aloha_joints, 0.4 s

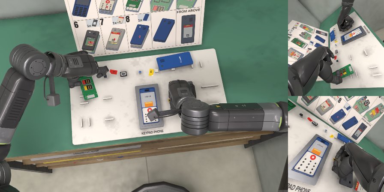R joints 98 36 -87 120 52 -86 90, 501 -74 7, 1 9 -100, 100 -6 0, 0, tips 17 36 106, 19 56 108, 6 44 66, -9 41 60, -21 40 54. L joints 94 42 -65 81 104 -80 -37, 572 171 85, 0 0 -100, -26 97 0, 30, tips 16 -16 107, 16 -78 108, 6 -43 74, -10 -40 66, -22 -39 59. Torso joints 172. Base. Camera 250 44 892, 30 -3 -95, -13 -99 -1
[1.639, 0.734, -1.126, 1.417, 1.815, -1.401, -0.637, 0.31, 0.016, -0.016, 0.107, 0.016, -0.078, 0.108, 0.006, -0.043, 0.074, -0.010, -0.040, 0.066, -0.022, -0.039, 0.059, 1.703, 0.624, -1.517, 2.089, 0.899, -1.508, 1.564, 0.00, 0.017, 0.036, 0.106, 0.019, 0.056, 0.108, 0.006, 0.044, 0.066, -0.009, 0.041, 0.060, -0.021, 0.040, 0.054, 0.172, 0.000, 0.000, 0.000]

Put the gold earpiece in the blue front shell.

[1.639, 0.734, -1.126, 1.416, 1.815, -1.401, -0.638, 0.31, 0.015, -0.016, 0.107, 0.016, -0.078, 0.108, 0.006, -0.043, 0.074, -0.010, -0.040, 0.066, -0.021, -0.039, 0.059, 1.729, 0.555, -1.492, 2.019, 0.932, -1.521, 1.536, 0.00, 0.017, 0.039, 0.105, 0.019, 0.053, 0.106, 0.006, 0.044, 0.067, -0.010, 0.041, 0.060, -0.021, 0.040, 0.055, 0.172, 0.000, 0.000, 0.000]
